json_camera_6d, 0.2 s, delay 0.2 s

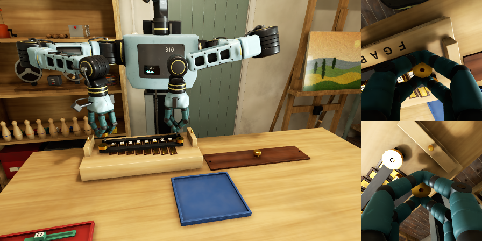R -265 39 757, -1 92 40, -80 -25 55, 0, tips 20 -1 129, 19 5 130, -19 2 129, -19 -5 130. L -14 22 803, -1 91 41, 99 8 -14, 0, tips 20 3 129, 19 -3 131, -19 -2 130, -19 4 130. Base. Camera 442, 1 -92 -40
{"right": {"position": [-0.265, 0.039, 0.757], "rotation": [-0.599, 0.316, -0.736, -0.801, -0.246, 0.546], "gripper": 0.000, "thumb": [0.020, -0.001, 0.129], "index": [0.019, 0.005, 0.130], "middle": [-0.019, 0.002, 0.129], "ring": [-0.019, -0.005, 0.130]}, "left": {"position": [-0.014, 0.022, 0.803], "rotation": [0.157, -0.399, 0.904, 0.988, 0.077, -0.138], "gripper": 0.000, "thumb": [0.020, 0.003, 0.129], "index": [0.019, -0.003, 0.131], "middle": [-0.019, -0.002, 0.130], "ring": [-0.019, 0.004, 0.130]}, "base": [0.000, 0.000, 0.000]}

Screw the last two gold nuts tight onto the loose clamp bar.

{"right": {"position": [-0.265, 0.052, 0.762], "rotation": [-0.599, 0.316, -0.736, -0.801, -0.246, 0.547], "gripper": 0.000, "thumb": [0.019, 0.011, 0.122], "index": [0.019, -0.018, 0.116], "middle": [-0.019, -0.018, 0.116], "ring": [-0.019, 0.017, 0.116]}, "left": {"position": [-0.014, 0.035, 0.807], "rotation": [0.157, -0.399, 0.903, 0.987, 0.076, -0.138], "gripper": 0.000, "thumb": [0.019, -0.010, 0.122], "index": [0.019, 0.020, 0.115], "middle": [-0.019, 0.020, 0.116], "ring": [-0.019, -0.019, 0.116]}, "base": [0.000, 0.000, 0.000]}
